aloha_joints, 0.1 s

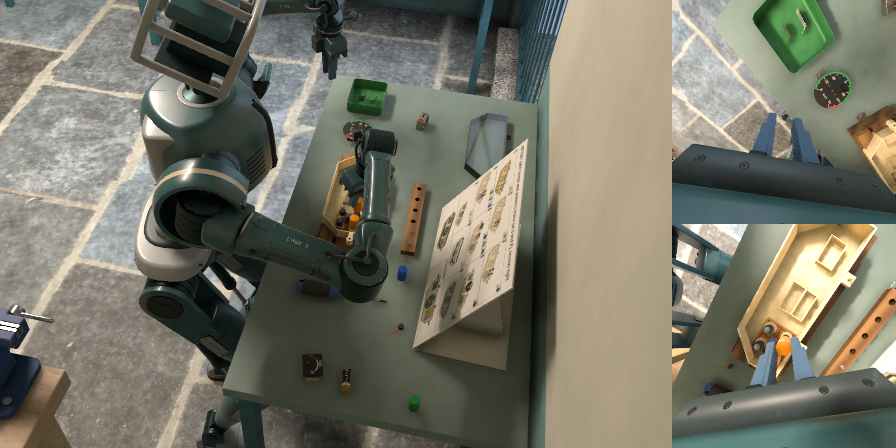R joints 78 20 -79 109 -89 89 144, 347 21 108, -15 21 -97, 83 55 -1, 20. L joints 120 107 -105 126 -89 105 -132, 270 450 150, 1 0 -100, 46 -89 1, 22. Torso joints 380. Base. Camera 283 -1110 1256, 1 68 -74, 100 2 3
[2.089, 1.867, -1.829, 2.199, -1.551, 1.840, -2.311, 0.20, 1.365, 0.346, -1.371, 1.898, -1.557, 1.550, 2.516, 0.18, 0.380, 0.000, 0.000, 0.000]

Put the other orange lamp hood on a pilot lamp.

[2.089, 1.867, -1.829, 2.199, -1.552, 1.840, -2.311, 0.20, 1.356, 0.345, -1.379, 1.898, -1.569, 1.542, 2.515, 0.14, 0.380, 0.000, 0.000, 0.000]
